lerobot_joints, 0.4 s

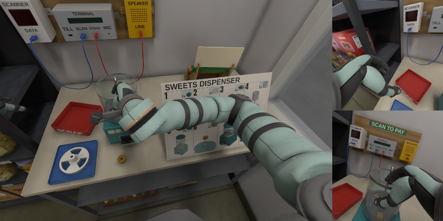R joints 67 33 -57 128 47 -119 150, 486 7 242, 48 44 -76, 87 -33 36, 48, tips 13 8 105, 18 68 105, 4 69 105. L joints 48 62 -17 132 88 -126 153, 497 241 286, 40 -41 -82, -70 -71 1, 46, tips 13 -10 105, 18 -68 105, 3 -69 105. Torso joints 245. Base. Head -19 42. Camera 136 -26 568, 61 -24 -75, -32 -95 4
{"right_j1.pos": 66.5, "right_j2.pos": 33.5, "right_j3.pos": -57.4, "right_j4.pos": 127.7, "right_j5.pos": 46.8, "right_j6.pos": -119.2, "right_j7.pos": 149.9, "right_grip.pos": 60, "right_thumb_x.pos": 12.8, "right_thumb_y.pos": 8.3, "right_thumb_z.pos": 104.6, "right_index_x.pos": 17.6, "right_index_y.pos": 68.4, "right_index_z.pos": 105.3, "right_middle_x.pos": 3.7, "right_middle_y.pos": 69.4, "right_middle_z.pos": 104.8, "left_j1.pos": 48.0, "left_j2.pos": 62.0, "left_j3.pos": -16.7, "left_j4.pos": 132.0, "left_j5.pos": 87.8, "left_j6.pos": -125.7, "left_j7.pos": 153.5, "left_grip.pos": 57, "left_thumb_x.pos": 12.5, "left_thumb_y.pos": -9.6, "left_thumb_z.pos": 104.7, "left_index_x.pos": 17.8, "left_index_y.pos": -68.3, "left_index_z.pos": 105.4, "left_middle_x.pos": 3.5, "left_middle_y.pos": -68.8, "left_middle_z.pos": 105.3, "t1.pos": 245.0, "forward.pos": 0.0, "left.pos": 0.0, "turn_left.pos": 0.0, "pan.pos": -19.0, "tilt.pos": 42.0}

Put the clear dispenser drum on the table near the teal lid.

{"right_j1.pos": 64.2, "right_j2.pos": 33.6, "right_j3.pos": -60.1, "right_j4.pos": 126.9, "right_j5.pos": 41.8, "right_j6.pos": -116.0, "right_j7.pos": 149.5, "right_grip.pos": 44, "right_thumb_x.pos": 12.8, "right_thumb_y.pos": 14.6, "right_thumb_z.pos": 104.6, "right_index_x.pos": 17.6, "right_index_y.pos": 60.3, "right_index_z.pos": 105.3, "right_middle_x.pos": 3.8, "right_middle_y.pos": 62.4, "right_middle_z.pos": 104.9, "left_j1.pos": 48.1, "left_j2.pos": 62.1, "left_j3.pos": -16.7, "left_j4.pos": 132.1, "left_j5.pos": 87.8, "left_j6.pos": -125.7, "left_j7.pos": 153.5, "left_grip.pos": 58, "left_thumb_x.pos": 12.2, "left_thumb_y.pos": -10.4, "left_thumb_z.pos": 103.9, "left_index_x.pos": 17.7, "left_index_y.pos": -68.9, "left_index_z.pos": 105.4, "left_middle_x.pos": 3.5, "left_middle_y.pos": -69.1, "left_middle_z.pos": 105.0, "t1.pos": 244.9, "forward.pos": 0.0, "left.pos": 0.1, "turn_left.pos": 0.0, "pan.pos": -18.9, "tilt.pos": 42.0}
